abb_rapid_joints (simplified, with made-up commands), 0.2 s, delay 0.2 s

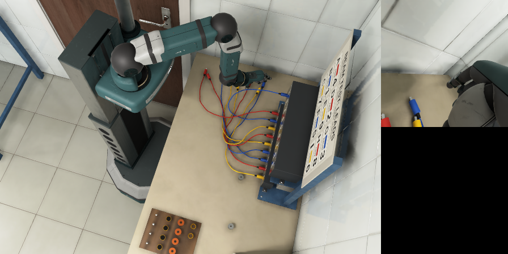R joints -44 75 103 -53 0, 455 398 898, 23 22 -95, 69 65 31, 70, tips 15 -10 123, 15 105 124, 6 44 75. Torso joints 877. Base. Camera 575 -499 2420, -18 33 -93, 88 47 -1
MoveAbsJ [-43.7,74.9,103.0,-53.2,0.1], v10, fine, tool0;
g_MoveTo 70.1;
Set_thumb [15.1,-10.5,123.5];
Set_index [15.4,105.5,123.8];
Set_middle [6.1,43.8,74.7];
Set_torso [877.1];
Set_base [0.0,0.0,0.0];

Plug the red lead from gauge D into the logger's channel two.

MoveAbsJ [-44.6,74.9,106.0,-55.7,4.2], v100, fine, tool0;
g_MoveTo 48.3;
Set_thumb [15.1,5.1,121.8];
Set_index [15.4,91.4,125.5];
Set_middle [6.0,43.3,75.3];
